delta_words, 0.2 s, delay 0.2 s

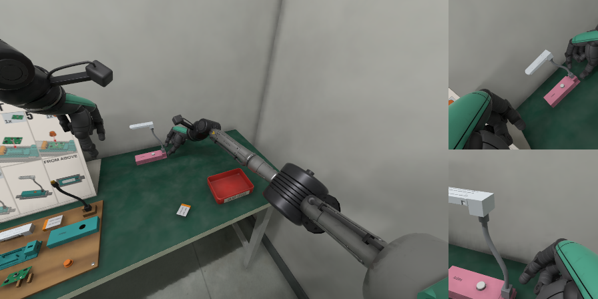R -204 410 540, -57 80 -17, -45 -14 88, 20, tips 16 23 124, 15 71 126, 6 44 75, -10 40 66, -21 39 60. L -284 236 319, 0 100 0, 29 0 -96, 31, tips 15 -16 124, 15 -78 125, 6 -44 75, -10 -40 66, -21 -39 60. Base. Camera 446, 3 60 80, 100 -5 0

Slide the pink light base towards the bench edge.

R left 13 down 15 near 3 tipaway 0 open 1t500500500i500500500m500500500r500500501l500500500 L close 1t500500500i500500500m500500500r500500501l501500500 B500500500
